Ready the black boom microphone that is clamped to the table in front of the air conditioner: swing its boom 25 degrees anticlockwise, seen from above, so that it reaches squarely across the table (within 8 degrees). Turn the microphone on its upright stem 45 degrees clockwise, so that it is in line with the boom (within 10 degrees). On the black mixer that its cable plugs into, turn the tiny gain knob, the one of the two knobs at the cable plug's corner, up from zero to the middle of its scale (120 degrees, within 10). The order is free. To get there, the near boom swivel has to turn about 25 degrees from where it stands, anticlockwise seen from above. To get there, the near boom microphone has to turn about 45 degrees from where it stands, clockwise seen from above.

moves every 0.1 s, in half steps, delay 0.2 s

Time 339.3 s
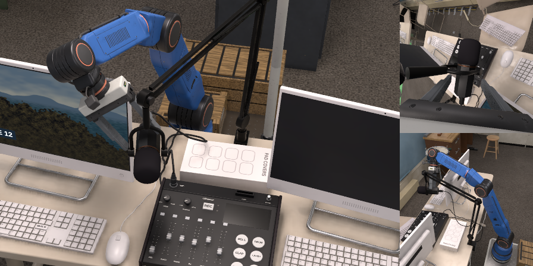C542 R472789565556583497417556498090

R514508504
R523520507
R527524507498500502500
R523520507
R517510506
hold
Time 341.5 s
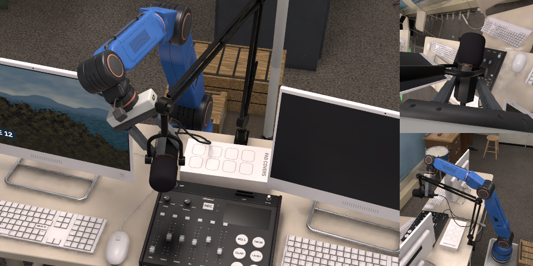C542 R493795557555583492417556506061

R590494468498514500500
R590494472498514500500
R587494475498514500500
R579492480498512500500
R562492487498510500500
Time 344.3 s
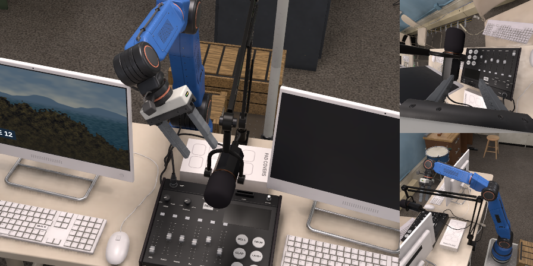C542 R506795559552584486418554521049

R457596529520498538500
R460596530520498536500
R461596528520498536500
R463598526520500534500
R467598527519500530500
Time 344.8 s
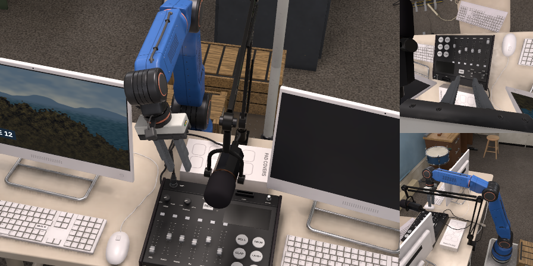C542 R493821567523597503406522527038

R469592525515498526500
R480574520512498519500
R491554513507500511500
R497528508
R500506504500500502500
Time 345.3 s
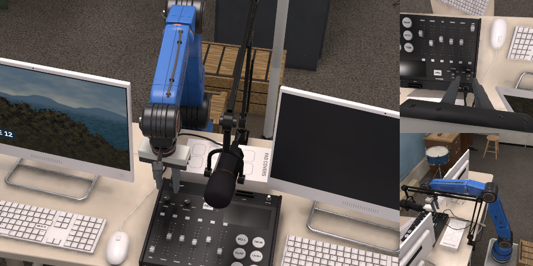C542 R487845572504599515404499527038

hold
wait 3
R500496502
R498496502
hold
hold
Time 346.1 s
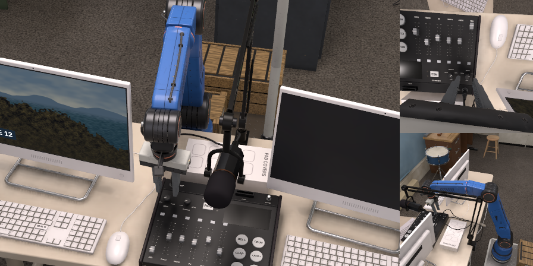C542 R486845573503599515404499527038

hold
R502516504
R499534506
R499542508
R499536506
R499520506
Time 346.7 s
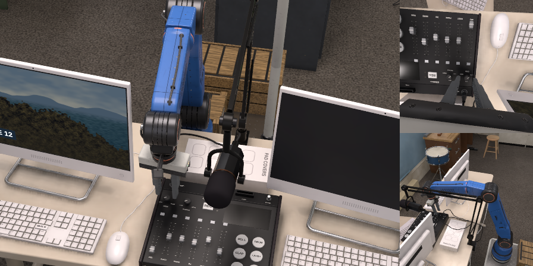C542 R486850573503599515404499527038

R500504502
hold
R502496502500500500478
R502496502
hold
hold
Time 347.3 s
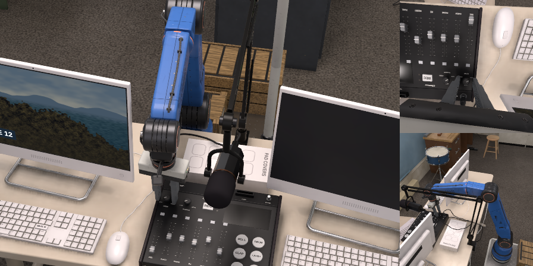C542 R486854574503599515404499527038

hold
hold
R500496502500504500500
R500496502500524504494
R500496502501548508500
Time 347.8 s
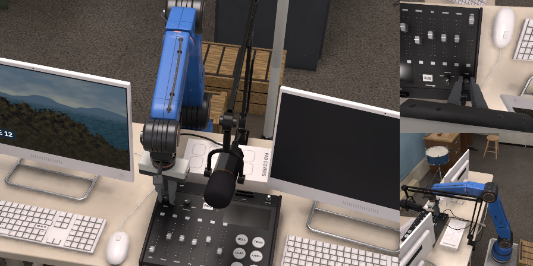C542 R486854574503599515404499528022

R500496502503572510500
R500496502505590513500
R500496502504602515500
R500496502502606516500
R502496500502608516500
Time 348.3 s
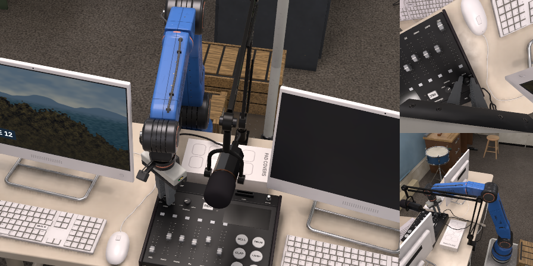C542 R486854574504599515452488587022

R502496500504608517500
R502496500504606517500
R502496500502602514500
R502496500501588512500
R500496500501570510500
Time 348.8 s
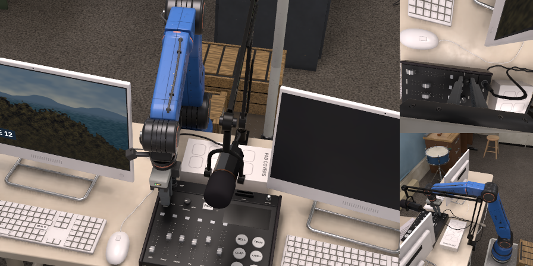C542 R486854574504599515545485588022

R500496500501550508500
R500496500501532506500
R502496498500514502500
hold
R500496498498500500500
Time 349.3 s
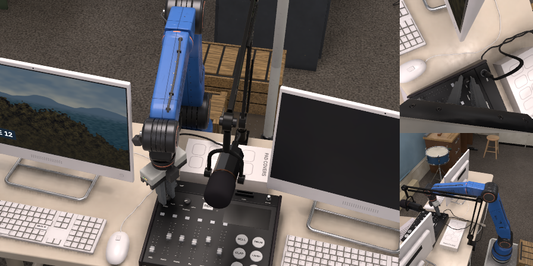C542 R486854574504599515572487568022

hold
R502496502500500500500
hold
hold
hold
R502496500500498500516
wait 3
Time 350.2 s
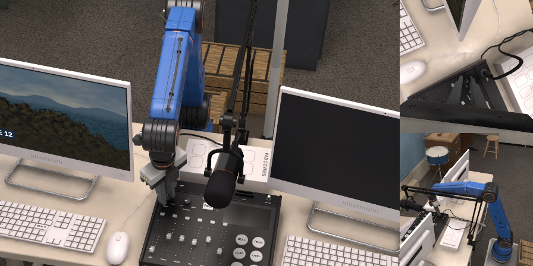C542 R486854574504599515572487568022

hold
hold
R500496502
R500480500
R500460498
R502436502
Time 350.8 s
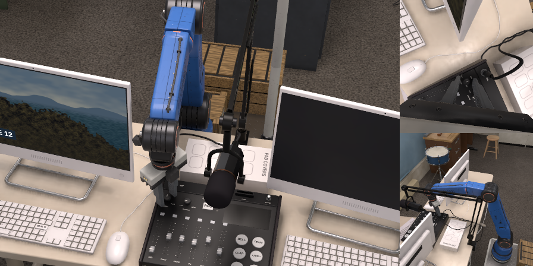C542 R486853574504599515571486569038

R501418508498500500540
R504408515498500500540
R506410521500500500540
R506426523502500500540
R504444519500500500529
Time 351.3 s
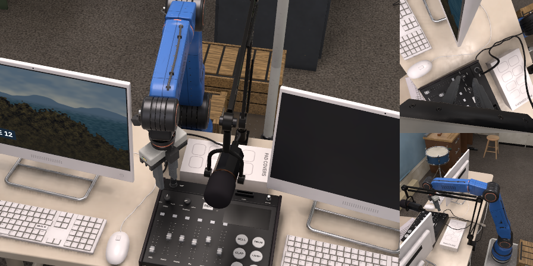C542 R486833576504599514571487569052

R503468510
R503484506
R502496502
hold
hold
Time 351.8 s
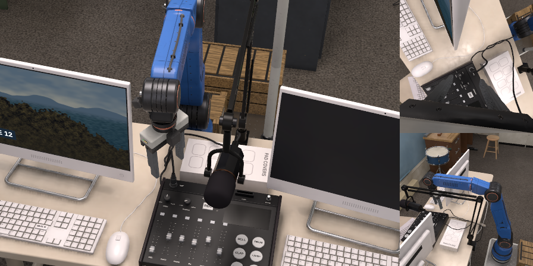C542 R487826579504599514571487569081

hold
hold
hold
hold
hold
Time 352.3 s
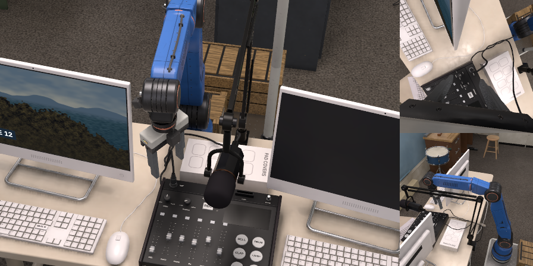C542 R487826579504599515571487569081

hold
hold
hold
hold
hold
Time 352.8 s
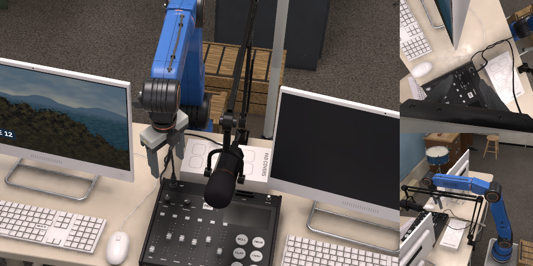C542 R487826579504599515571487569081

done
